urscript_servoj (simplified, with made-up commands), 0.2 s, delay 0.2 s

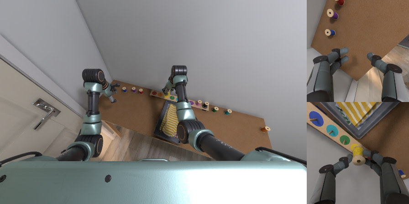R joints 33 -13 76 -7 -96 -111, 623 -116 130, 21 10 -97, -44 90 0, 22, tips 0 -20 146, 12 19 147, -12 19 146. L joints 21 8 103 13 -111 18, 545 264 172, 22 -6 -97, -95 -25 -20, 44, tips 0 31 146, 12 -30 146, -12 -30 147. Torso joints 763. Base. Head 0 56. Camera 126 1 732, 56 0 -83, 0 -100 0
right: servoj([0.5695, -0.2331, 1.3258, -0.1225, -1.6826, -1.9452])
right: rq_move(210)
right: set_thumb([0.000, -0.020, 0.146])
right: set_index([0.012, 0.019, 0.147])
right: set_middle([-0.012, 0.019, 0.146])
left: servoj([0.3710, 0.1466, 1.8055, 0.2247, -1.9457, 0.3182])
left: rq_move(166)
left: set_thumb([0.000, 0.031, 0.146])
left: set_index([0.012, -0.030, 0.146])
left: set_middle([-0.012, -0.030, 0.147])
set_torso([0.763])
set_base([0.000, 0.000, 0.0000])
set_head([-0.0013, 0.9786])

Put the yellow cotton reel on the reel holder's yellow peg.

right: servoj([0.5938, -0.2259, 1.2804, -0.1135, -1.6618, -1.9393])
right: rq_move(240)
right: set_thumb([0.000, -0.013, 0.143])
right: set_index([0.012, 0.012, 0.144])
right: set_middle([-0.012, 0.013, 0.144])
left: servoj([0.3712, 0.1460, 1.8046, 0.2239, -1.9454, 0.3178])
left: set_thumb([0.000, 0.032, 0.146])
set_base([0.000, 0.000, -0.0002])
